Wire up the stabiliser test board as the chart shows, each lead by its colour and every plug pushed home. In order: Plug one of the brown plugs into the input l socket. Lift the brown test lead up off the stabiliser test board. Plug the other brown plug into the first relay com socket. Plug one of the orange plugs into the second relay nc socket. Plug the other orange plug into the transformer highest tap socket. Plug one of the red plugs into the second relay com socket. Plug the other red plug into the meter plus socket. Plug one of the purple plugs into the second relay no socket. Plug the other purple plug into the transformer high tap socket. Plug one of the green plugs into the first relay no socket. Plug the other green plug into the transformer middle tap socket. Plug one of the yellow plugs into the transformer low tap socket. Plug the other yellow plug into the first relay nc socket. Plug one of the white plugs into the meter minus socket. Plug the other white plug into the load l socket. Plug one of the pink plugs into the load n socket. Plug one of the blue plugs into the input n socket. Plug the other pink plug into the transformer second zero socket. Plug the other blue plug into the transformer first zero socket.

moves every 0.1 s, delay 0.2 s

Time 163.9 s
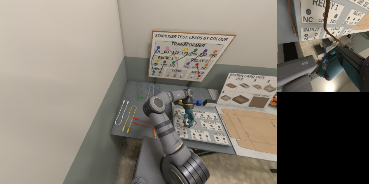C550 R578648304450521416578553467002t515528591i515547592m505538553e520598310

R510520496504508468500e484530494
R510523496504507470500t501508497i502492496
R510528496504505477500t500507497i501493496
R509532496503503485500
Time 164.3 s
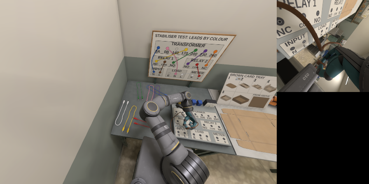C550 R582655302455544422589519459002t515528591i515547592m505538553e515607309

R507531497t501508496i501491495
R504525498t501510495i502490494
R502515499t501511494i502489493
Rt501509496i502491495
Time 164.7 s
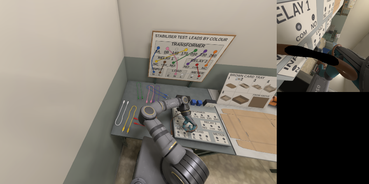C550 R586667301463556426589500455002t515528591i515547593m505538553e514617308

Rt501507497i501493496
hold
hold
hold
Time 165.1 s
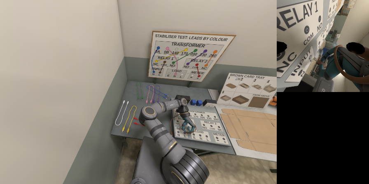C550 R586670301463557426589500455002t514528591i517547593m505538553e514618308

hold
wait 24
R502501497
R502502494
R502505495
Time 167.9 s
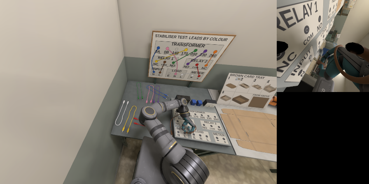C550 R586670301463557426590500455002t515528591i517547593m505538553e514618308

R501506498
R501506500e501506500
R501505500
R501504499
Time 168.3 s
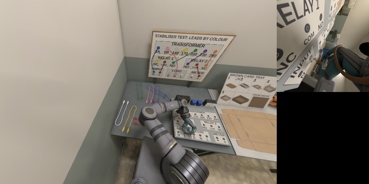C550 R586672299463557426589500455002t515528591i517547593m505538553e514619308

R501503498
R500503499
R500503501
R501502504i500492496
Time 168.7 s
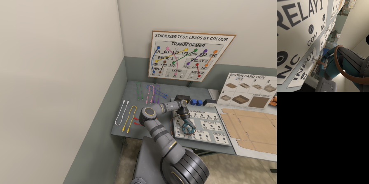C550 R587673299463557426590500455002t514528591i517547593m505538553e514620308

R502500507i500493496
R503499509i500492496
R503500510t501509496i501491495
Rt502510495i502489493
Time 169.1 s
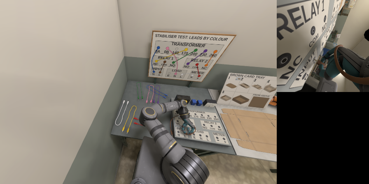C550 R587674300463557426589500455002t514528591i516547593m505538553e515620308

Rt502512494i503488492
Rt502513493i503487491
Rt502514493i503486491
hold
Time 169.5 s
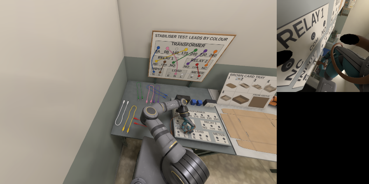C550 R587674303463557426589500455002t514528591i515547593m505538553e516620309

hold
R501500502t503517491i504484489
R501501502t504522486i505479483
R501503502
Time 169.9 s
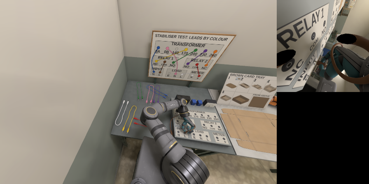C550 R587674303463557426589500455002t514528591i515547593m505538553e516620309

R501505502t504522485i505478482
R501506502
R501507502
R501508502
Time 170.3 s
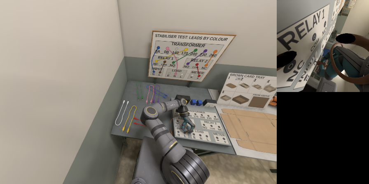C550 R587674303463556426589500455002t513528591i515547593m505538553e517620310

R500508502
R500507502
hold
hold
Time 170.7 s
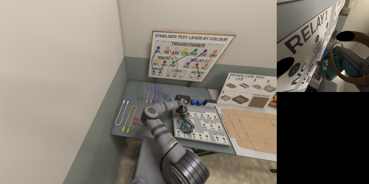C550 R588676303463556426589500455001t511528591i515548593m505538553e518621310

hold
R501501501
R501500500t506516490i504484488m500500502
Rt504504496i501498495m500500505
R501500500499500500500t503495500i499509498m500498507
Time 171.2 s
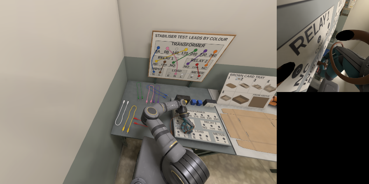C550 R587677303463557426589500455001t511528591i515547593m505538553e518621310

R501500501t503493501i499510499m500499504
R502497503t502492501i499510500m500500502
R505490509t500496499i499504500m500500504
R507481515501501500500t500499499i500501500e508494505
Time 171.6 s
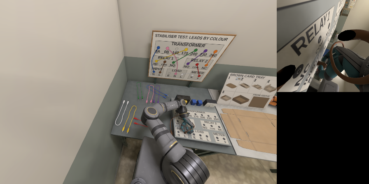C550 R587677303463556426590500455010t514524592i514555591m505536559e518621309

R505471519504503499500e507490505
R500466519507507496500e504483504
R495470513512512493500e498479501
R493477507516517489500m500501500e495480499
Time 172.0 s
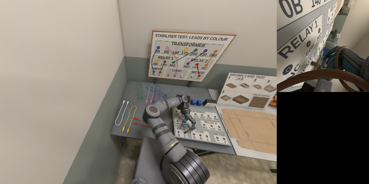C550 R589669308462558428588500453013t514521591i514558591m505536563e520619311

R491482503518520487500e491485496
R490485502518521484500
R489488501518521483500
R487491501517521481500
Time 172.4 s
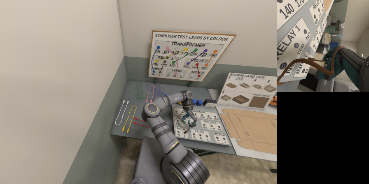C550 R585662312458576451577500436013t514521591i514558591m505537563e518612311

R486494502515521480500m500499499
R486497502513521479500
R486500502512521479500
R486502502511521478500e478517481
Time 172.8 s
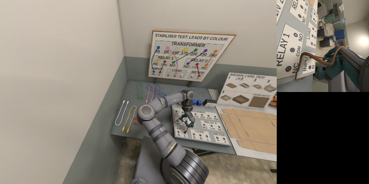C550 R581660313469593479557500418013t514521591i514558591m505537563e511610306

R486504502509521477500
R487506502507521477500m500499499e479514479
R487508502506521477500e481507480
R487509503505521476500e485508482
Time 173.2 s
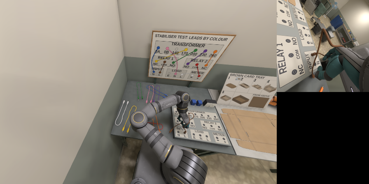C550 R577662315494600498533500406013t514521591i514558591m505537563e502616299

R487510503503521476500e488509484
R486512504501521476500e491508487
R486515504500521476500i500499500e494505491
R486517505499519477500e497508494
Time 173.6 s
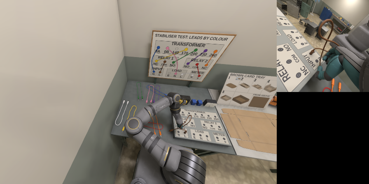C550 R573665316524597501507499400013t514521591i514558591m505536562e497618293

R486518505499513484500
R486518505
R491513503
R496507502
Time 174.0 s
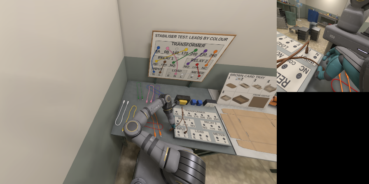C550 R568671317547588493487499401012t514521591i515557591m505536562e495621290

hold
hold
hold
hold
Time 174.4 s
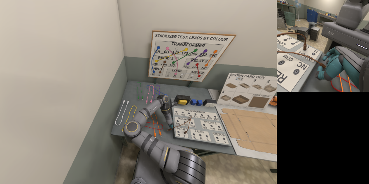C550 R566674318547588493486499401012t514521591i515557591m505536562e495623289

hold
R502499500
hold
hold
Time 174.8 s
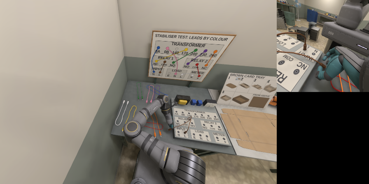C550 R566674318547588493486499401012t514521591i515557591m505536562e495623289

hold
R501487500
R502474500
R502459500
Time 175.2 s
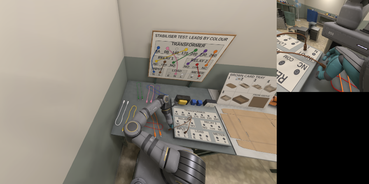C550 R566673318547588493486499401012t514521591i515557591m505536562e495622289

R502451500e498482500
R501450500e499482501
R501455500e500484501
R501471500
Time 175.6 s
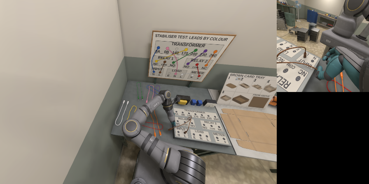C550 R566659318547588493486500401012t514521591i515557591m505536562e494617289

hold
hold
hold
B499501500
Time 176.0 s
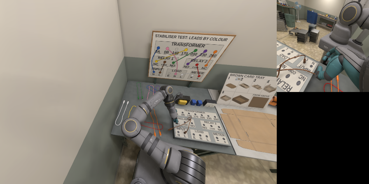C550 R566649318547588493486500401012t514521591i515557591m505536562e494613289

B493506500
B483515500
R499499498500500500500 B472525499
B464533499
R499499499 B460536499
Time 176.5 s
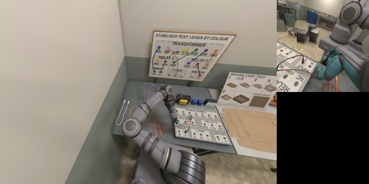C550 R566650318547588493486499401012t514521591i515557591m505536562e493613289

B461535499
B466530499
B475522500
B487512500
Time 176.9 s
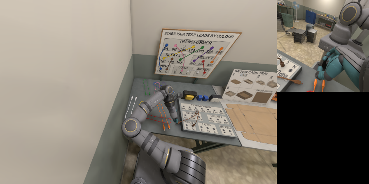C550 R567649318547588493486499401012t514521591i515557591m505536562e494613290

hold
hold
hold
hold
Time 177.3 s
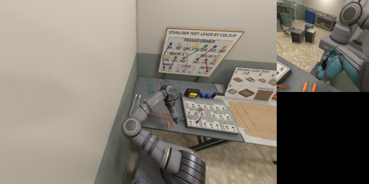C550 R567649318547588493486499401012t514521591i515557591m505536562e495613290

hold
hold
R503490500498495512500e504471505
R504482500497489524500e512445509
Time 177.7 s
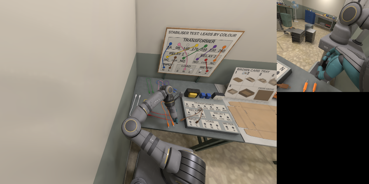C550 R566649318547588493486499401012t514521591i515557591m505536562e494613290

R505479500497486531500e518434509
R506482500498485531500e522445508
R507484500500485530500
R508486501502484529500
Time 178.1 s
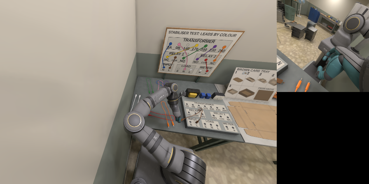C550 R567645318526596494497494400012t514521591i515557591m505536562e497598292

R509487501504484529500
R511488502506483530500
R513490502508482530500
R514492503510482530500
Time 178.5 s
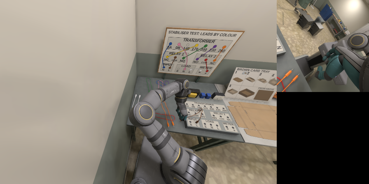C550 R568640318490599497519499402012t514521591i515557591m505536562e506583294

R514495504512482528500
R515497504514482526500
R515500504516481524500
R515501504517481523500e533486502
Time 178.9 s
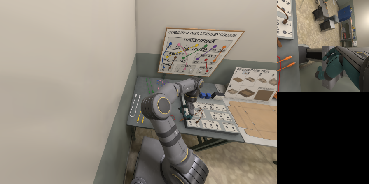C550 R571636320454589501537520409012t514521591i515557591m505536562e519572296

R515503504519481522500e532489502
R514504504520481521500
R513505504521481518500
R512505504522482516500
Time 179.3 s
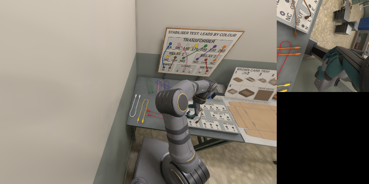C550 R575636321429570503546550427012t514521591i515557591m505536562e532566297

R512506504523482514500
R512507504525481513500
R511509504526480510500
R510509504527480508500
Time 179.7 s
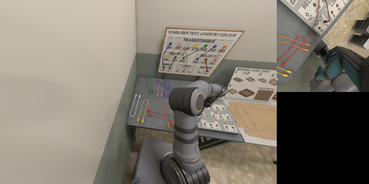C550 R579638323415552501546577456012t514521591i515557591m505536562e542563297

R508509504528480506500
R508509504528480504500
R508510504529480501500e514498496
R508510504529479499500
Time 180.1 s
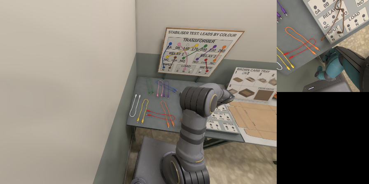C550 R582640324410542494543590496012t514521591i515557591m505536562e550562295

R507510503528480496500
R506509503527480494500
R505509503527481492500
R505510503527480490500
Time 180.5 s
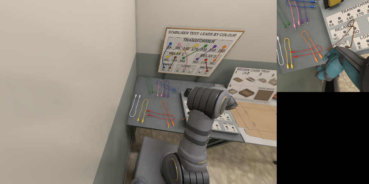C550 R585644325412546486538584539012t514521591i515557591m505536562e556561293

R505511502526480488500
R504510502524480485500
R504510502522481484500
R503510501521482482500e499494491
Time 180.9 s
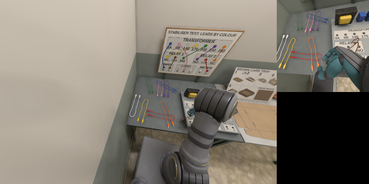C550 R587649326422561483532561573012t514521591i515557591m505536562e559559290

R503512501520481480500
R503513501519480478500
R502514501517480476500
R502514501515481475500
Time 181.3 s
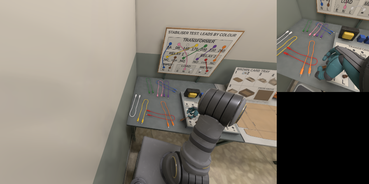C550 R589653327442580486522532592012t514521591i515557591m505536562e559556287

R501515501513481475500
R501516501511481474500
R502518501509481472500
R502520501507482473500
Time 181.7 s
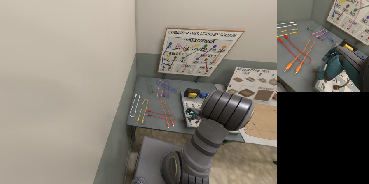C550 R591659327471596493504508600012t514521591i515557591m505536562e559554283

R504524502504487481500
R505525502502493490500
R505517502
R503508501
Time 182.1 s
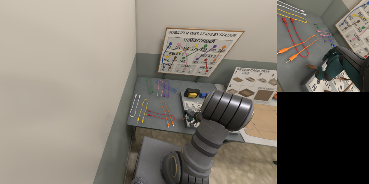C550 R592666328503600500484500599012t514521591i515557591m505536562e559555284

hold
hold
hold
hold
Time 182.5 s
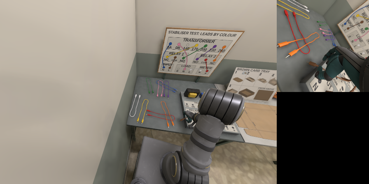C550 R594671329506600501482500598012t514521591i515557591m505536562e560558288

hold
R499501500
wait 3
R500514505500503500500
R500526508500505501500
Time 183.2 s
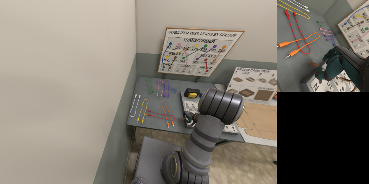C550 R593671328506600501482500598012t514521591i515557591m505536562e560558288

R500533509500505501500
R501529506500504501500
R501523503
R500516501
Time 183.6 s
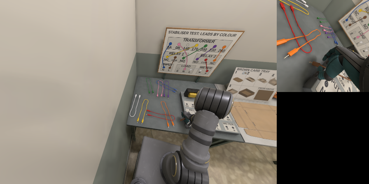C550 R593680331505600500487500599012t514521591i515557591m505536562e562563294

R500509500
hold
hold
hold
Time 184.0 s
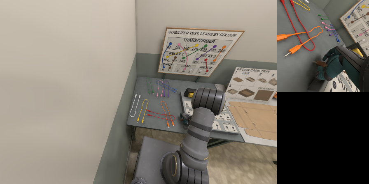C550 R593686331505600500488500599012t514521591i515557591m505536562e563568299

Rt500503500i500497500
Rt500505500i500495500
hold
Ri500495500
Rt500502500i500495500
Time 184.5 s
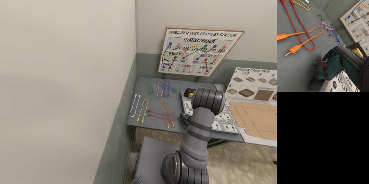C550 R593686331505600500488500599009t514523591i515555592m505536562e563568300

Rt500502500i500495500
Rt500502500i501495500
Rt500503500i501495500
Rt500501498i500497498
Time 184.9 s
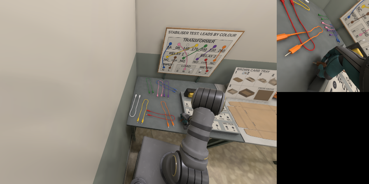C550 R593686331505600500488500599003t514527591i515549592m505536562e563568300

Rt501506496i501494495m500501498
Rt501511493i502490492m500500497
Rt502512493
Rt502514493i502488494m500500497
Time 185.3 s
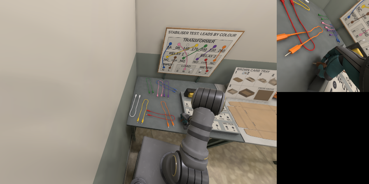C550 R593686331505600500488500599003t514526591i515547592m505536561e563568300

Rt502513494
Rm500500497
hold
Ri503488492m500500497
